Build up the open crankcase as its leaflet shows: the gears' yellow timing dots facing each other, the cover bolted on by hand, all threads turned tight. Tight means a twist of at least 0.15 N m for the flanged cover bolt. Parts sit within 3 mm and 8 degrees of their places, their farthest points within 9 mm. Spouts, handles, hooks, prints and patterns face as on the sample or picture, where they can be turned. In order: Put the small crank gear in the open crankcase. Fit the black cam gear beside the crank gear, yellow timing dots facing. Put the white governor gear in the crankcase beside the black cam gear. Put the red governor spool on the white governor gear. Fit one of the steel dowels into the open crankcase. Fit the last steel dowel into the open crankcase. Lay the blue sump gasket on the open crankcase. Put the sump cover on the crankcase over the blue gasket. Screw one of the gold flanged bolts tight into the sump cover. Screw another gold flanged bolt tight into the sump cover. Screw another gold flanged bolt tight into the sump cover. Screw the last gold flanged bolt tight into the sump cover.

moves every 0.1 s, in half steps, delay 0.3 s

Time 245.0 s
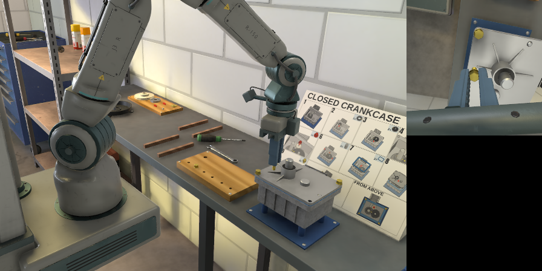C524 R552602434500600500552500586012e481496417

R537516454500482500500
R520518473500488500500
hold
R502502499
hold
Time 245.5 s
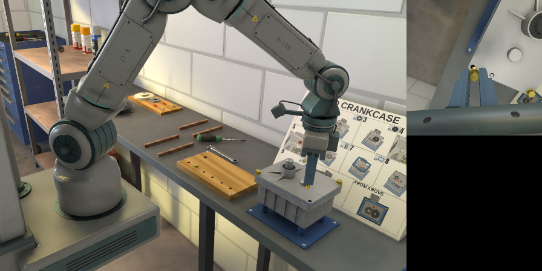C524 R565605417500600501532500595012e489502409

hold
R500510503500498500500
R500520503
R503526503
R501524502499500498500
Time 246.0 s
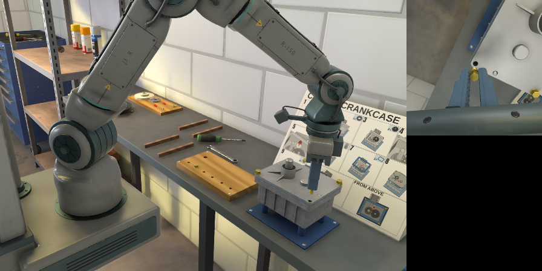C524 R566606417500600500530500595012e490503409

R500520500
R500516500
R500516500
R500514500
R500508500
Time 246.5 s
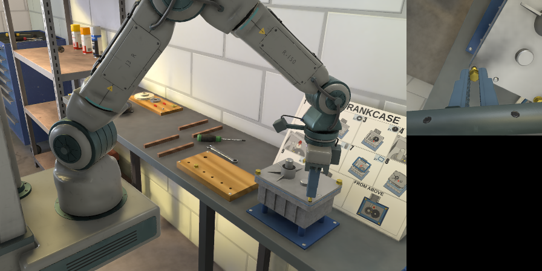C524 R566612417501600500529500596012e493504409

R501504502
hold
hold
R501504502500544500500
R501504502500590500500
R501504502500610500500
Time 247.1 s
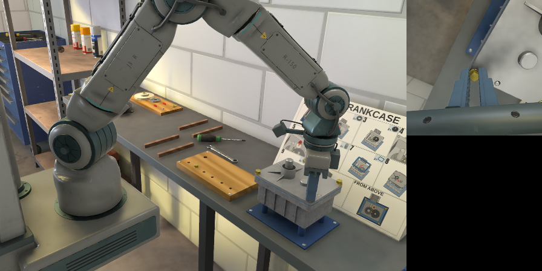C524 R566614417501600500530500596012e493505409

R501504502502612499500
R500504500502612499500
R500504500500612500500
R500504500500612500500
R500504500502612499500
